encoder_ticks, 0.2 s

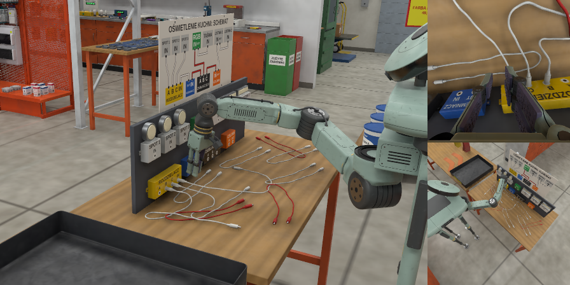R joints 51 103 -85 80 96 -89 40, 840 -101 92, 17 -3 -98, 16 99 0, 22. Torso joints 577. Base. Camera 118 1287 729, 40 -86 -32, -90 -44 3
2625,3225,1081,2962,3140,1032,2503,22,577,0,0,2048

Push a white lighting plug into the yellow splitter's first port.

2640,3241,1065,2925,3146,1008,2671,22,577,0,0,2048
